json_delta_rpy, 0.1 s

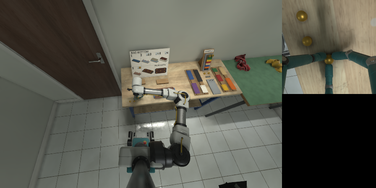R 532 34 855, 0 1 -100, 83 -56 0, 14, tips 0 -12 199, 11 6 200, -13 8 199. Base. Camera 127 -4 1780, 44 0 -90, 1 -100 0

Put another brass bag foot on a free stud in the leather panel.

{"arm": {"position": {"x": -0.6, "y": -3.8, "z": 9.6}, "rotation": {"roll": 0.5, "pitch": -0.6, "yaw": -0.5}, "grip": 0.00}}
